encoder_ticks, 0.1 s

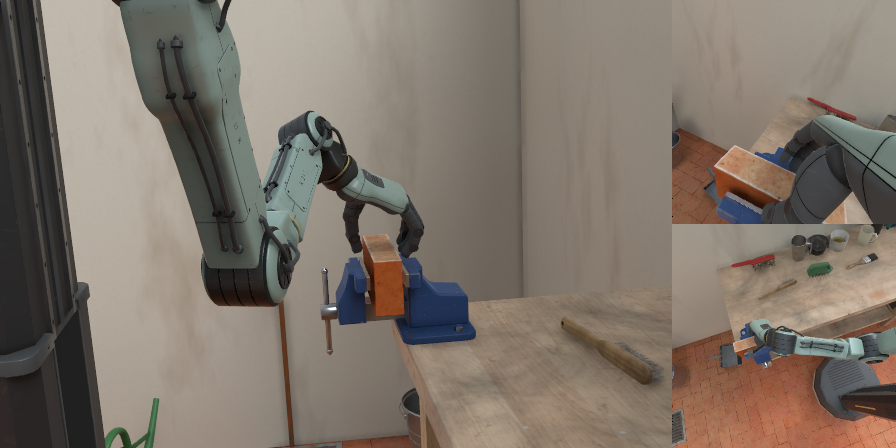R joints -73 18 99 -29 -85 72, 348 568 169, 0 36 -93, 100 3 2, 61, tips 19 15 149, 27 96 150, 5 95 150, -16 95 145. Torso joints 789. Camera 179 -875 524, 6 97 -21, 100 -8 -6
1221,2258,3175,1717,1078,2863,61,19,15,149,27,96,150,5,95,150,-16,95,145,789

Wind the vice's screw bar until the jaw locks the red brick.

1186,2277,3186,1650,1028,2783,71,19,11,149,27,102,150,5,100,150,-16,101,145,789
